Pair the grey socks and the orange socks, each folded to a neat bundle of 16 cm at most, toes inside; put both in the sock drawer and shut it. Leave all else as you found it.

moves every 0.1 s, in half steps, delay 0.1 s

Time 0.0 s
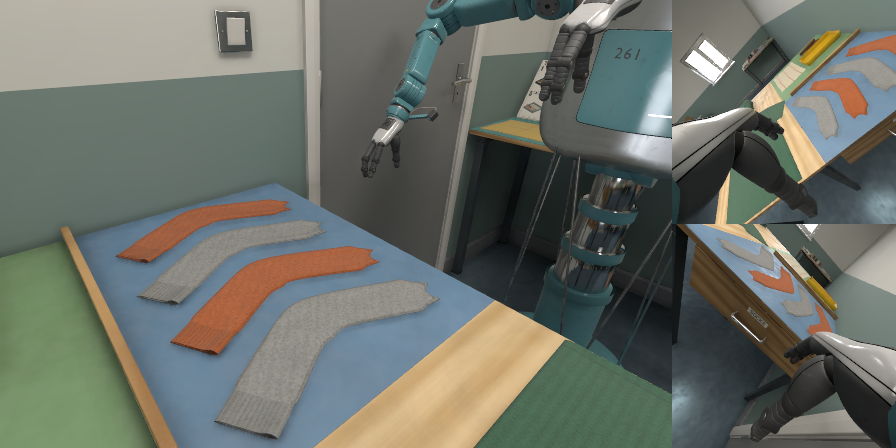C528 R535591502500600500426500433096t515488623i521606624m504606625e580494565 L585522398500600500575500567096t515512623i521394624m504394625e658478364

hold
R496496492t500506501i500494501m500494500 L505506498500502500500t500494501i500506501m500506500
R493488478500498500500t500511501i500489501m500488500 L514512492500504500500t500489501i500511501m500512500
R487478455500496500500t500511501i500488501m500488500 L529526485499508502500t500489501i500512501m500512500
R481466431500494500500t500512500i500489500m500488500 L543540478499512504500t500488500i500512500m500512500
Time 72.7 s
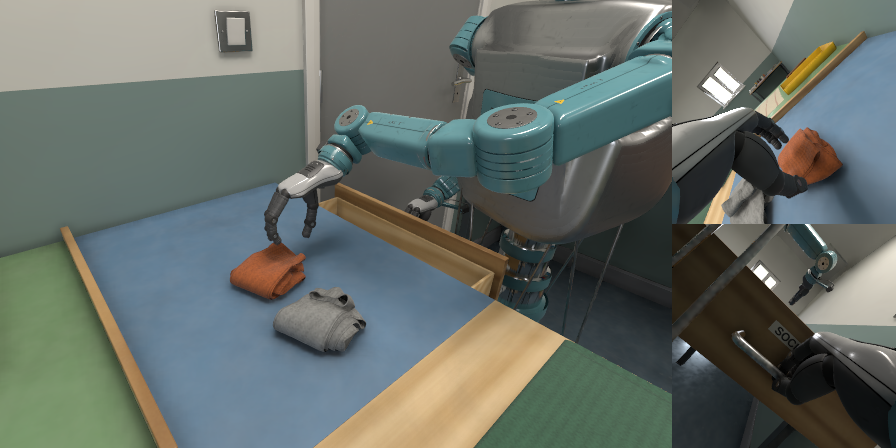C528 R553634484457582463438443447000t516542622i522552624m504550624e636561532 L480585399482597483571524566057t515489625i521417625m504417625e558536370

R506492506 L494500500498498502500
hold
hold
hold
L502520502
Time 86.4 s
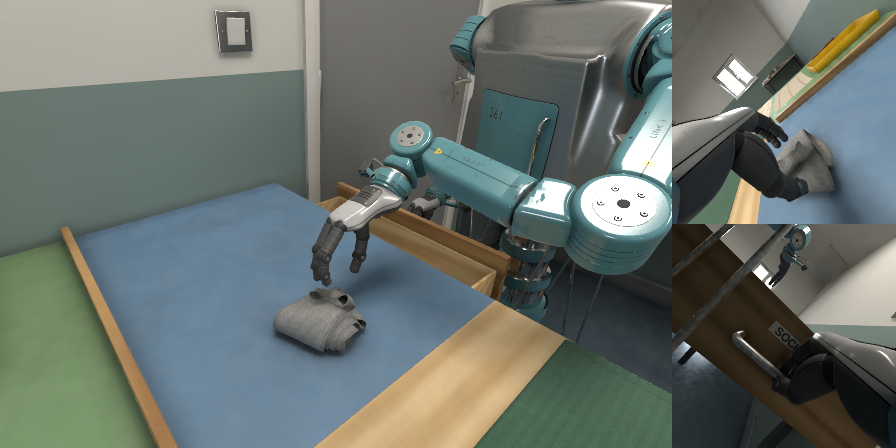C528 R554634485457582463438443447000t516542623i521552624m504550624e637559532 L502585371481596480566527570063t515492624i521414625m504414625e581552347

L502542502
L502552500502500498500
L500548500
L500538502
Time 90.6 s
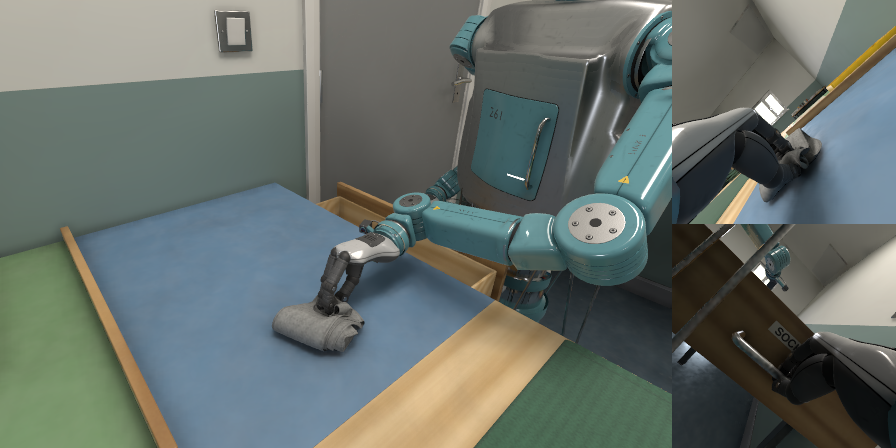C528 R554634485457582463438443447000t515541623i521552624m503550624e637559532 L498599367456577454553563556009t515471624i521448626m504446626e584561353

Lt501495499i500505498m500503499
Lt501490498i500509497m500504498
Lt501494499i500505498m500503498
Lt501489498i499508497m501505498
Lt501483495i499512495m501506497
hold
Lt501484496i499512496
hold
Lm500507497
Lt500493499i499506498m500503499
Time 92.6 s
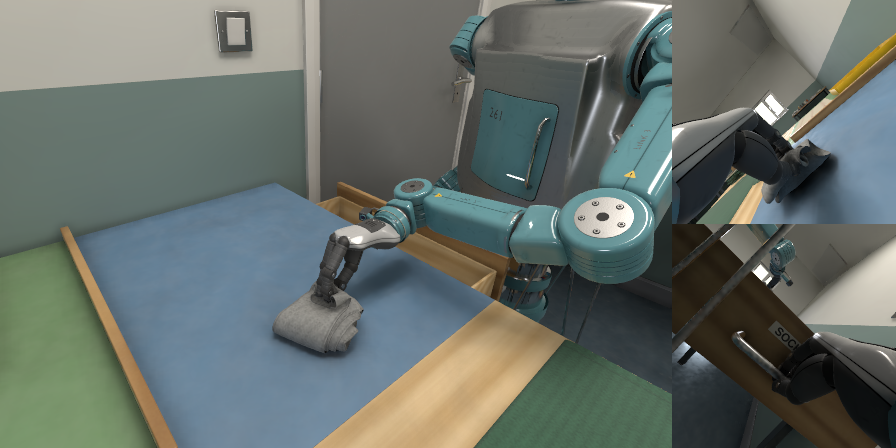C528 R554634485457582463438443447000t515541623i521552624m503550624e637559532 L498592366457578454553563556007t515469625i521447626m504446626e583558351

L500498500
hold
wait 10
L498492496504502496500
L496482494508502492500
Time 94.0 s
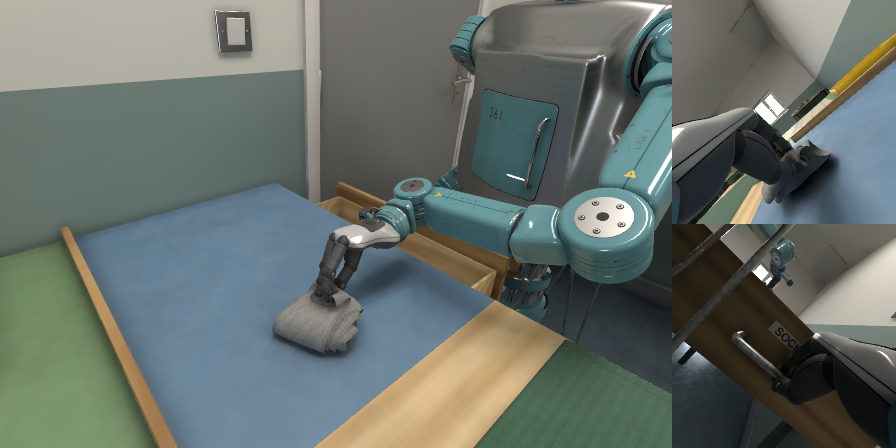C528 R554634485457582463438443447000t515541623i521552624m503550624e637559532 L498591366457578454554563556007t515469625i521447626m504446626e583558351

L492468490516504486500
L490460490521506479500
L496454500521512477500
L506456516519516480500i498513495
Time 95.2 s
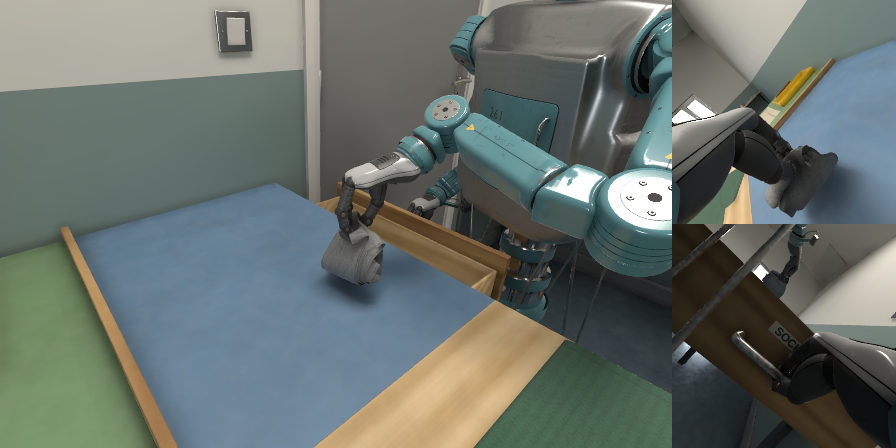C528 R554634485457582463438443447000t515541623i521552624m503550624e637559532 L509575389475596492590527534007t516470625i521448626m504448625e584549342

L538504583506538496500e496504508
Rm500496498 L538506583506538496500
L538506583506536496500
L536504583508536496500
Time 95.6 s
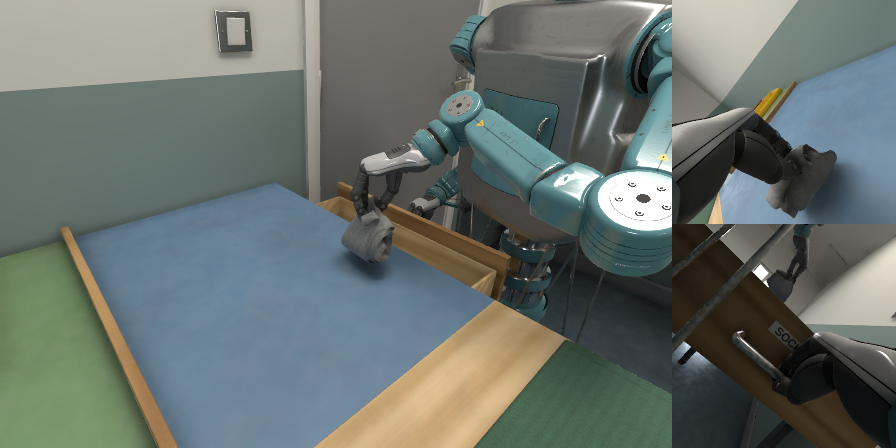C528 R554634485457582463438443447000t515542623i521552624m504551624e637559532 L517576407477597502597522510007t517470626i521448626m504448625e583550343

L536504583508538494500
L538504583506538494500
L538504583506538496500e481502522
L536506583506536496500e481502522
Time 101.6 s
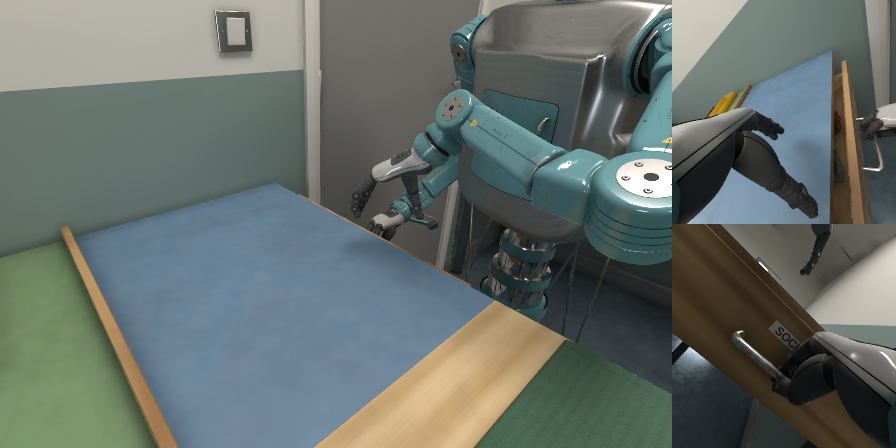C528 R522634458457582463437443447000t515541623i521549624m504548623e609578531 L527582415501600509599501484096t515512623i521395624m504394625e581543340

R478490483
R482490486
R486490488
R488490490
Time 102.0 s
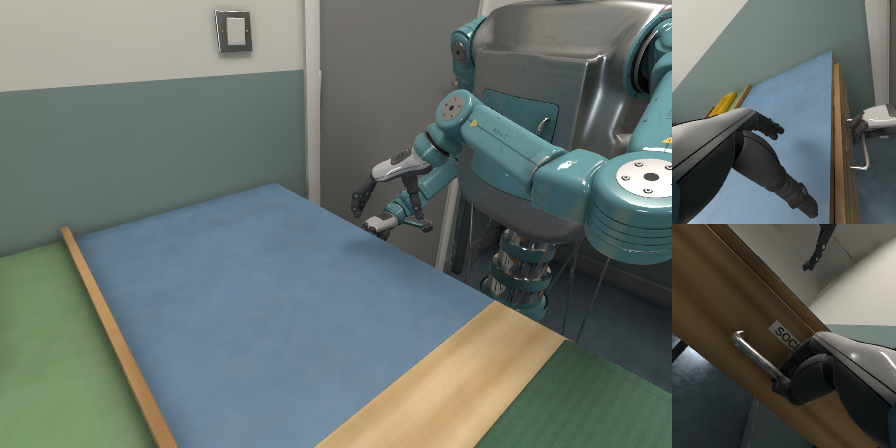C528 R518634454457582463437443447000t515541623i521549624m504548622e603580530 L527582415501600509599501484096t515512623i521395624m504394625e581543340

R490490494
R494492496
R494492496
R496490498
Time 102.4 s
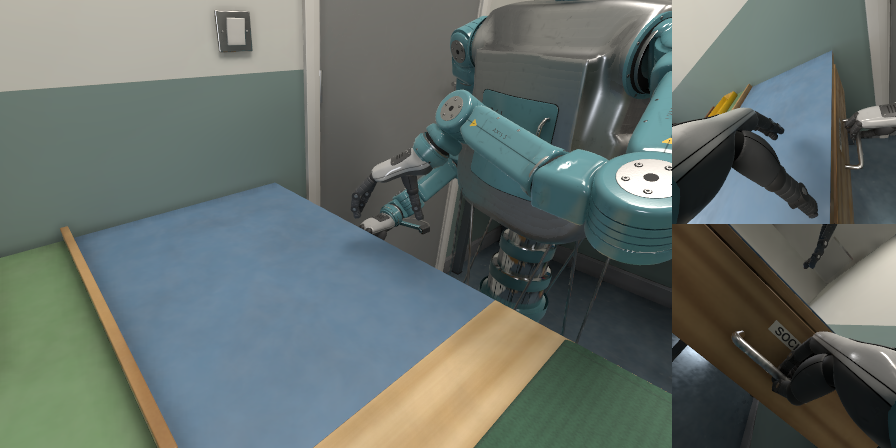C528 R516634452456582463438443447000t515541623i521550624m504548623e601581528 L527582415501600509599501484096t515512623i521395624m504394625e581543340

R498490500
Rt503528486i498481490m500494497
hold
hold
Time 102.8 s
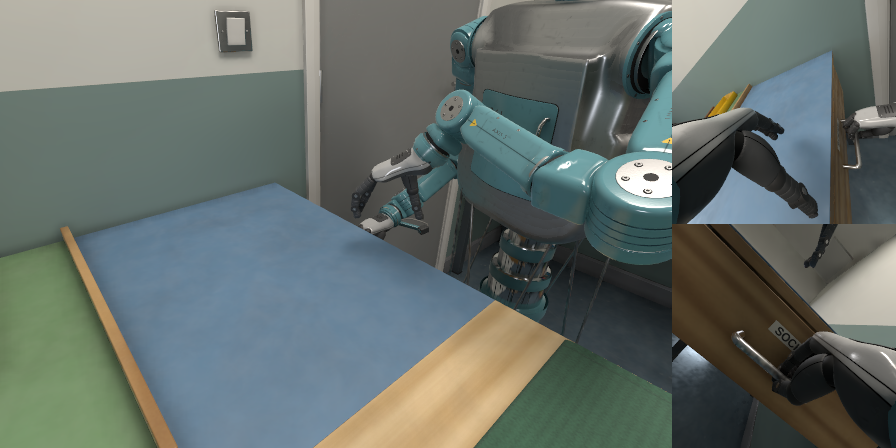C528 R516634452457582463437443447000t515541623i521550624m504548623e600581528 L527582415501600509599501483096t515512623i521395624m504394625e581543340

Ri498480489m501495497
Rt502522490i499484492m501496497
Rt501508497i500495497m500499499
R502488504t500499500i500501500m500501500
Rt500499500i500501500m500501500
Rt500500499i499502500m500501499
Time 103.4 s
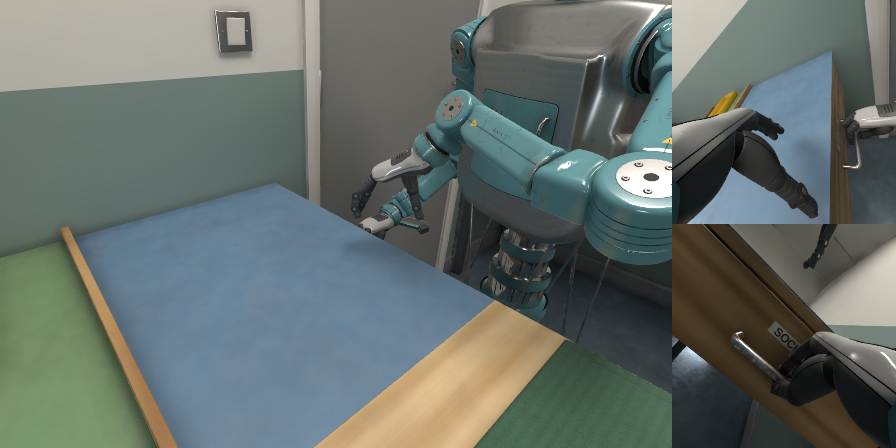C528 R516633452456582462438442447000t515537624i521551624m503550624e600581529 L527582415501600509599501483096t515512623i521395624m504394625e581543340

Rt500501499i499502500m500501499
Rt500498499i500506500m500506499
Rt500490500i500515501m499515501
Rt501484500i501517501m500521500
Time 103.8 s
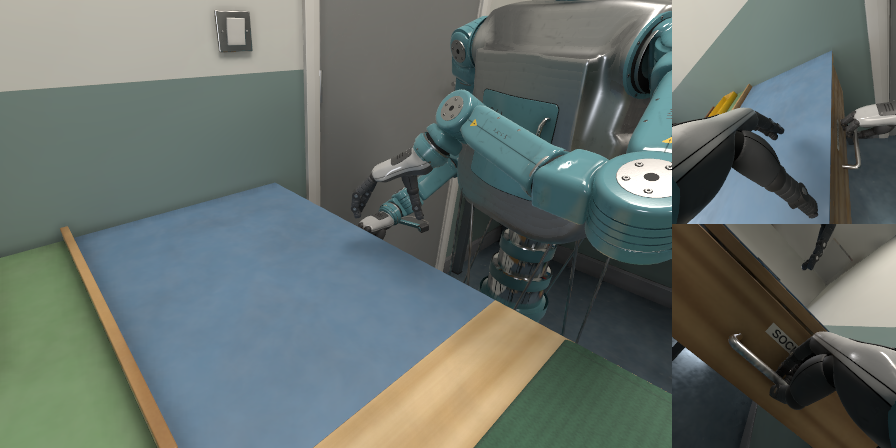C528 R516633452456582462438442447008t514533624i520556624m503556624e599581529 L527582415501600509599501483096t515512623i521395624m504394625e581543340

R506494504t501487501m501515501
R512484510t500496500i500505500m501506501
R523470519t500501500i500501500m501503501
R533464529t500499500i500503500m501502501
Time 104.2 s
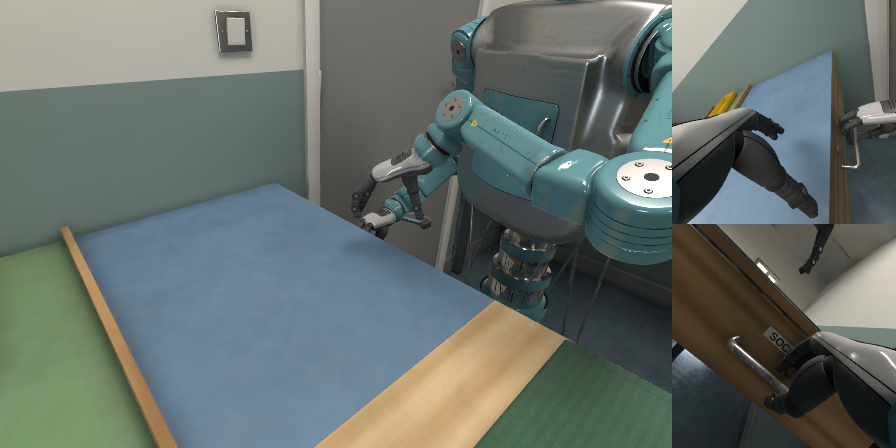C528 R518630454456582463438442447036t515521624i521571625m503572625e600580532 L527582415501600509599501483096t515512623i521395624m504394625e581543340

R545464539t500493500i500508500m501507500
R551470543t500488500i500513500m500512500
R543482537t500484500i500516500m500516500
R529494525t500482500i500517500m500517500
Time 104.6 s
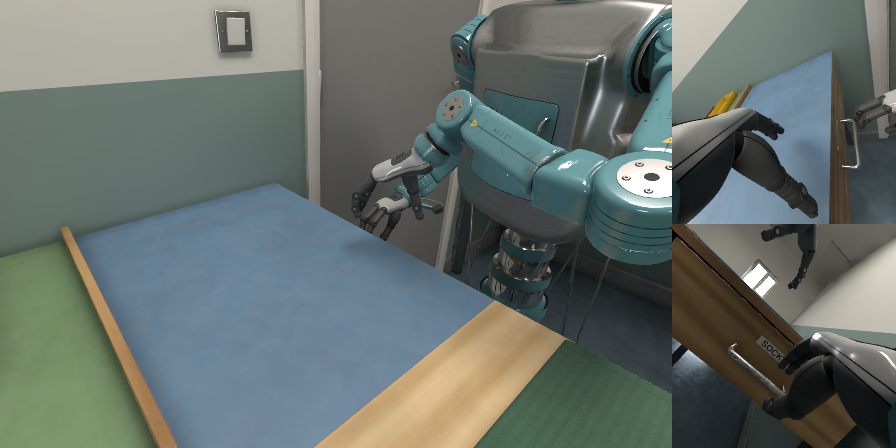C528 R527623462457582463438443447054t515513624i521582625m504582625e608574541 L527582415501600509599501483096t515512623i521395624m504394625e581543340

R514500514t500482500i500517500m500517500
Rt500484499i500515499m500516500
hold
Ri500504499
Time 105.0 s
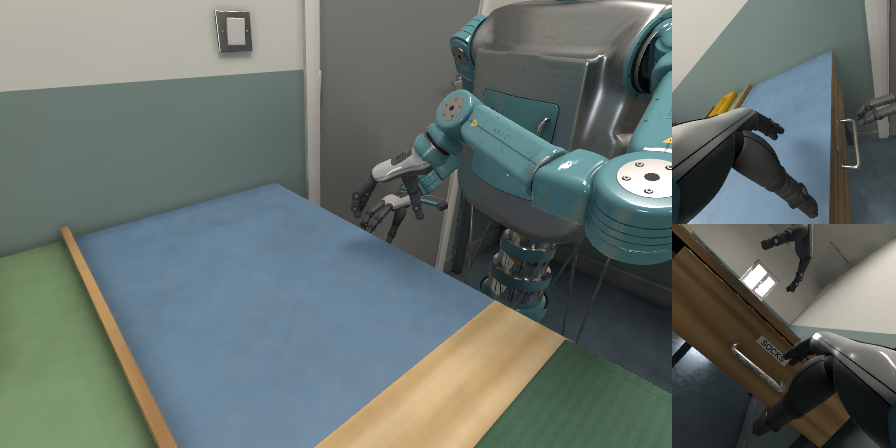C528 R530623464456582462438442447096t515490624i521604625m504603626e613571542 L527582415501600509599501484096t515512623i521395624m504394625e581543340

hold
hold
hold
hold
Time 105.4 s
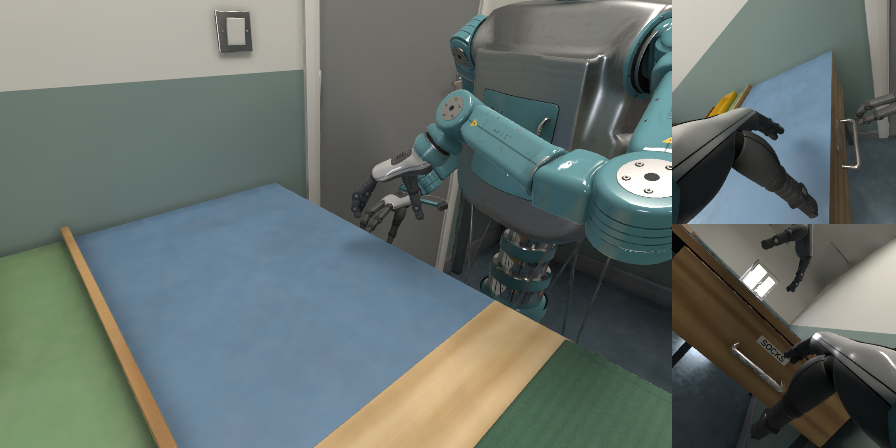C528 R530623464456582463438443447096t515488623i521606624m504606625e613571542 L527582415501600509599501483096t515512623i521395624m504394625e581543340

hold
hold
hold
hold
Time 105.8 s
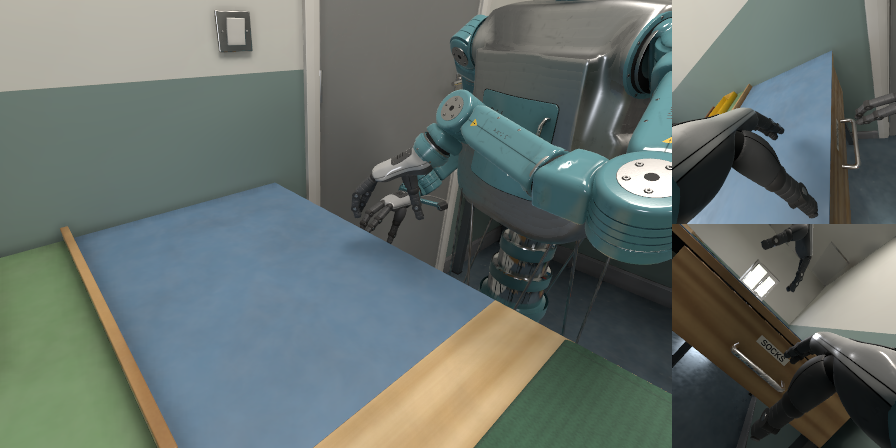C528 R530623464456582463438443447096t515488623i521606624m504606625e613571542 L527582415501600509599501483096t515512623i521395624m504394625e581543340

done
